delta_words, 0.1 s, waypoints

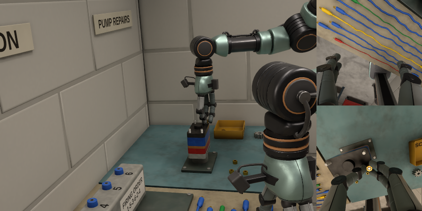R 128 380 1199, 0 100 0, 50 0 87, 4, tips 0 -14 146, 12 7 147, -12 7 147. L 159 358 486, 0 100 0, -18 0 98, 126, tips 0 75 145, 12 -74 147, -12 -74 147. Base. Camera 521, -2 26 97, 100 8 0

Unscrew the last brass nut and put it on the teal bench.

R down 1 ccw 11 close 4t500510496i500497497m500496498 L right 0 tipaway 0 B499500500
